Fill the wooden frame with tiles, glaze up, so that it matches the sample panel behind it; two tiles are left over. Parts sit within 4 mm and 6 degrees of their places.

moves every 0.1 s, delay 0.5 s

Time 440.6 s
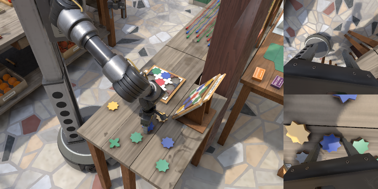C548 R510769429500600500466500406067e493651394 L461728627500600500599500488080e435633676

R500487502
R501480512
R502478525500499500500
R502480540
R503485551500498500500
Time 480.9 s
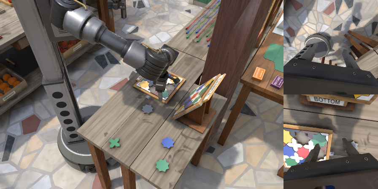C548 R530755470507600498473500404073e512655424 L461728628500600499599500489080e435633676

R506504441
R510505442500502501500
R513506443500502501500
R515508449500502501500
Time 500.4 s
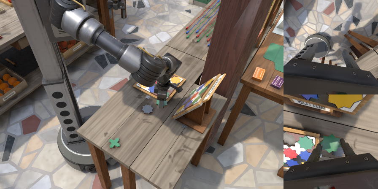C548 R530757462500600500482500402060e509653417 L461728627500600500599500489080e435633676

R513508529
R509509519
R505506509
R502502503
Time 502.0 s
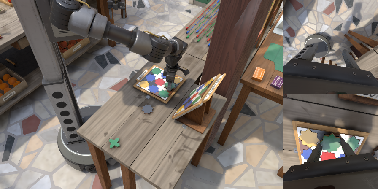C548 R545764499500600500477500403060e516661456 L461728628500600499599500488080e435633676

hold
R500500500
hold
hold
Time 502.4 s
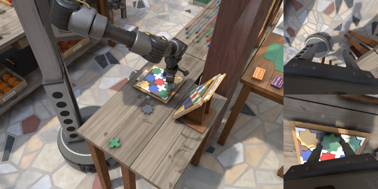C548 R545765499500600500477500403060e516662457 L461728628500600499599500489080e435633676

R500500500500500500510
R500500500500500500506
hold
R500494500
R499486500
R496477496e506484484
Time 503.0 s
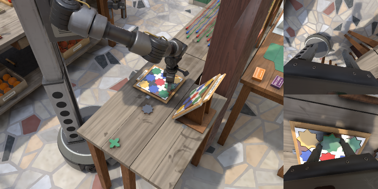C548 R545766498500600500477500403060e516662457 L461728628500600499599500488080e435633676

R490472491500500500514e506482476
R481471482e504483466
R471473475
R465477469
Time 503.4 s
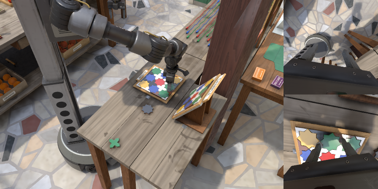C548 R545764499500600500477500403066e516662457 L461728628500600499599500488080e435633676

R463481467
R462485467
R461487467
R461489467
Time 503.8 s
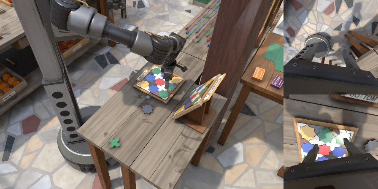C548 R539753494501600500477500403080e518656448 L461728628500600499599500488080e435633676

R461491466
R460493465
R461494466e482494465
R465495469
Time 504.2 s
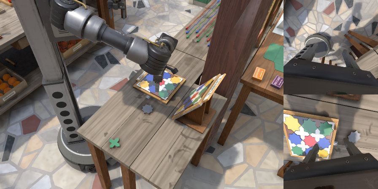C548 R524746481501600500477500403080e515652429 L461728627500600499599500488080e435633676

R469496474
R476498480
R482500485
R490500491500500500500
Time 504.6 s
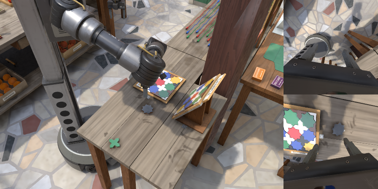C548 R508742467500600500477500403080e508651413 L461728628500600499599500488080e435633676

hold
hold
hold
hold
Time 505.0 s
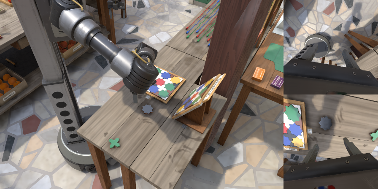C548 R496740457500600500477500403080e501649402 L461728628500600499599500489080e435633676

hold
hold
hold
hold
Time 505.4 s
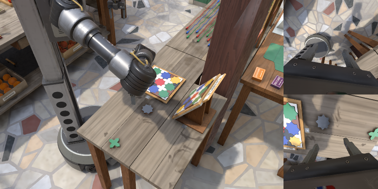C548 R494740456500600500477500403080e499649400 L461728627500600500599500489080e435633676

hold
hold
hold
hold
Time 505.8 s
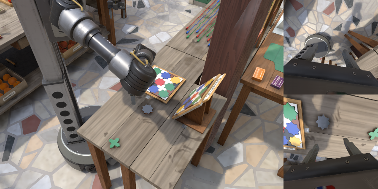C548 R494740456500600500477500403080e499649400 L461728627500600500599500488080e435633676

hold
hold
hold
hold
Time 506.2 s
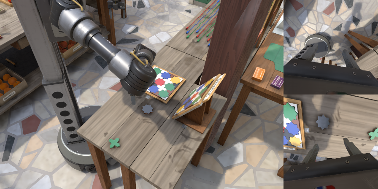C548 R494740456500600500477500403080e499649400 L461728628500600500599500488080e435633676

done
